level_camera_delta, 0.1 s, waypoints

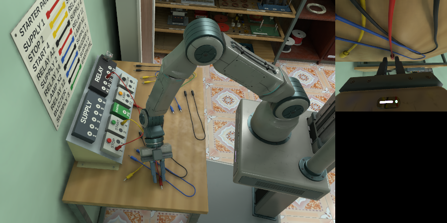R 18 869 403, 16 67 -72, 98 1 22, 21. Base. Camera 1692, 4 77 64, 100 -6 0

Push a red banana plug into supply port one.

R501506500500503500500 B500500500
